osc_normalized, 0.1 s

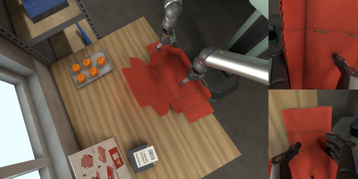R 510 -203 842, 0 -1 -100, -100 5 0, 69, tips 0 -44 145, 23 42 147, 0 43 146, -23 45 147. L 482 55 798, -2 0 -100, 100 -2 -2, 106, tips 0 65 144, 23 -56 147, 0 -59 147, -23 -57 146. Base. Camera 860 210 1716, -4 -29 -96, -87 47 -11

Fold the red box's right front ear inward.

[0.046, 0.089, -0.001, 0.000, 0.000, 0.000, -0.10, 0.000, 0.000, 0.000, 0.000, 0.000, 0.000, 0.000, 0.000, 0.000, 0.000, 0.000, 0.000, 0.000, 0.000, 0.000, 0.000, 0.000, 0.000, -0.45, 0.000, 0.000, 0.000, 0.000, -0.011, 0.000, 0.000, 0.000, 0.000, 0.000, -0.010, -0.001, 0.000, 0.000, 0.000]
